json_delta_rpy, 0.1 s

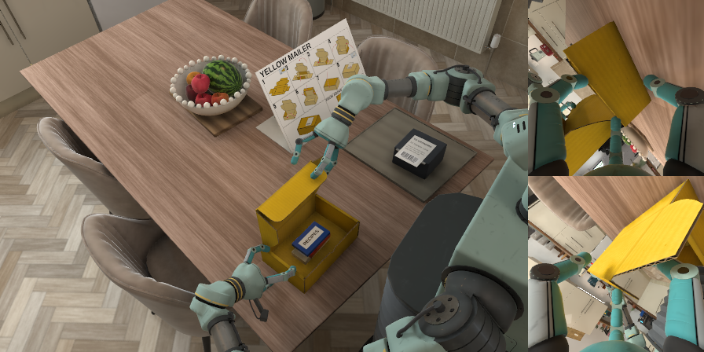R 526 -88 213, 12 77 -62, -97 -3 -22, 77, tips 0 -48 147, 42 24 146, -36 23 146. L 485 141 63, -8 -86 -51, 5 50 -86, 89, tips 0 52 146, 45 -26 146, -45 -26 146. Base. Camera 59 575 1127, 46 -47 -75, -78 -61 -9

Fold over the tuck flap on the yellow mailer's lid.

{"right": {"position": {"x": 3.1, "y": -11.7, "z": 12.3}, "rotation": {"roll": 3.1, "pitch": 3.8, "yaw": -4.5}, "grip": 0.53, "middle": {"middle_x": -2.1, "middle_y": 0.4, "middle_z": 0.1}}, "left": {"grip": 0.51}}
